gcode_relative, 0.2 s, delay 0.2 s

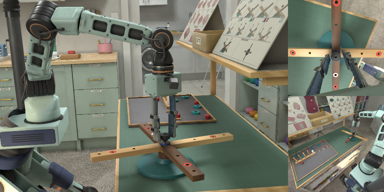R 464 -335 859, 0 0 -100, -88 -48 0, 45. Base. Camera 336 -1324 1204, 7 97 -22, 100 -8 -4

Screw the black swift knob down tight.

G91 G1 X0.0 Y0.0 Z0.0 A0.0 B0.0 C0.2 S22.4
